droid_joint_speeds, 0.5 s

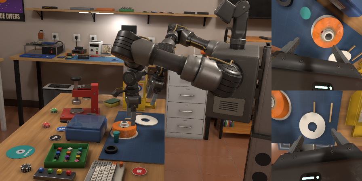R joints 107 21 -108 125 -70 -10 -20, 476 -130 129, 27 8 -96, 52 -85 8, 93. L joints 108 14 -117 107 -63 10 34, 490 113 104, 1 -1 -100, 54 -84 1, 110. Torso joints 670. Camera -10 1337 643, 35 -89 -29, -93 -37 3

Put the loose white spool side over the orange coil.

[-0.03, -0.09, -0.08, -0.19, 0.08, 0.07, -0.82, 0.21, 0.03, 0.42, -0.06, 0.10, -0.06, -0.04, 0.35, 0.00, 0.001]
